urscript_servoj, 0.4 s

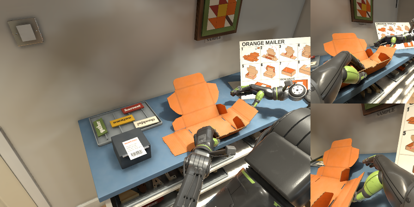R joints 4 40 -17 104 83 -29 9, 485 -159 69, 17 80 -57, 96 -1 27, 96, tips 16 -13 123, 21 106 124, 4 106 125, -13 107 122, -27 101 104. L joints -1 50 -41 119 33 -6 39, 364 71 38, 17 -73 -66, -86 22 -46, 0, tips 15 -42 124, 19 -55 126, 5 -53 125, -12 -50 121, -27 -50 110. Torso joints 382. Base. Camera -55 514 620, 75 -33 -58, -42 -90 -4
servoj([0.0785, 0.7064, -0.2993, 1.8068, 1.4490, -0.5015, 0.1551]) # right
rq_move(0) # right
set_thumb([0.016, -0.013, 0.123]) # right
set_index([0.021, 0.106, 0.124]) # right
set_middle([0.004, 0.106, 0.125]) # right
set_ring([-0.013, 0.107, 0.122]) # right
set_little([-0.027, 0.101, 0.104]) # right
servoj([-0.0244, 0.8751, -0.7087, 2.0799, 0.5834, -0.1093, 0.6849]) # left
rq_move(255) # left
set_thumb([0.015, -0.042, 0.124]) # left
set_index([0.019, -0.055, 0.126]) # left
set_middle([0.005, -0.053, 0.125]) # left
set_ring([-0.012, -0.050, 0.121]) # left
set_little([-0.027, -0.050, 0.110]) # left
set_torso([0.382])
set_base([0.000, 0.000, 0.0000])

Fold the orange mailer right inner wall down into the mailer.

servoj([0.0771, 0.7058, -0.2987, 1.8083, 1.4427, -0.4985, 0.1613]) # right
set_thumb([0.018, -0.012, 0.123]) # right
set_little([-0.028, 0.104, 0.103]) # right
servoj([-0.0184, 0.8737, -0.7164, 2.0744, 0.5847, -0.1137, 0.6840]) # left
set_thumb([0.013, -0.075, 0.106]) # left
set_index([0.020, -0.032, 0.115]) # left
set_middle([0.004, -0.048, 0.122]) # left
set_ring([-0.012, -0.047, 0.119]) # left
set_little([-0.027, -0.051, 0.110]) # left
